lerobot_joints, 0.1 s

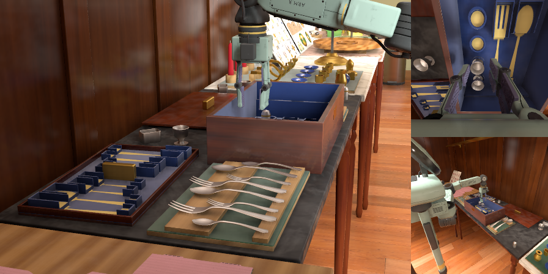R joints -75 107 80 89 74 100 70, 694 258 898, 0 0 -100, -100 -6 0, 41. Torso joints 543. Base. Camera 279 1524 1197, 37 -88 -28, -92 -38 -2
{"j1.pos": -75.5, "j2.pos": 106.5, "j3.pos": 79.8, "j4.pos": 88.7, "j5.pos": 73.5, "j6.pos": 100.1, "j7.pos": 70.1, "grip.pos": 34, "t1.pos": 543.4, "forward.pos": 0.0, "left.pos": 0.0, "turn_left.pos": 0.0}

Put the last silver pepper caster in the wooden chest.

{"j1.pos": -74.5, "j2.pos": 109.1, "j3.pos": 76.9, "j4.pos": 94.2, "j5.pos": 69.6, "j6.pos": 101.1, "j7.pos": 62.4, "grip.pos": 32, "t1.pos": 543.3, "forward.pos": 0.0, "left.pos": 0.0, "turn_left.pos": 0.0}
